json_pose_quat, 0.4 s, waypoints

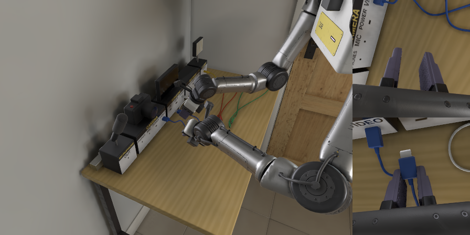R 538 -11 845, 47 -9 -88, -25 -97 -3, 19. L 490 156 879, 40 -60 -69, -84 6 -54, 30. Base. Camera 413 824 1493, 15 -77 -62, -98 -17 -2
{"right": {"position": [0.538, -0.011, 0.845], "rotation": [0.016, 0.961, -0.126, 0.247], "gripper": 0.019}, "left": {"position": [0.490, 0.156, 0.879], "rotation": [0.028, 0.562, -0.728, 0.392], "gripper": 0.030}, "base": [0.000, 0.000, 0.000]}

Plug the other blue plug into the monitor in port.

{"right": {"position": [0.558, -0.040, 0.824], "rotation": [0.036, 0.955, -0.142, 0.258], "gripper": 0.000}, "left": {"position": [0.497, 0.148, 0.879], "rotation": [0.049, 0.686, -0.635, 0.353]}}
